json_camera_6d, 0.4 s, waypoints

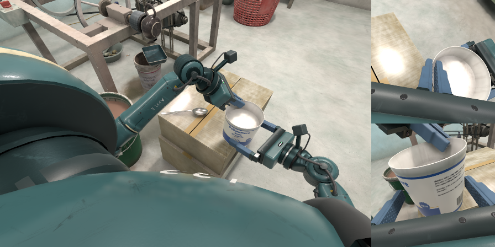R 183 24 566, -66 -44 60, 73 -54 41, 110. L 165 -65 565, 76 32 57, 16 75 -64, 6. Camera 962, 0 -60 -80
{"right": {"position": [0.183, 0.024, 0.566], "rotation": [-0.145, -0.712, -0.687, 0.733, -0.544, 0.409], "gripper": 0.110}, "left": {"position": [0.165, -0.065, 0.565], "rotation": [0.631, -0.574, -0.522, 0.161, 0.755, -0.636], "gripper": 0.006}}

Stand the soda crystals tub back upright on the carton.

{"right": {"position": [0.228, 0.061, 0.530], "rotation": [-0.143, -0.711, -0.688, 0.734, -0.543, 0.409], "gripper": 0.110}, "left": {"position": [0.171, -0.083, 0.576], "rotation": [0.627, -0.590, -0.509, 0.195, 0.751, -0.630], "gripper": 0.001}}
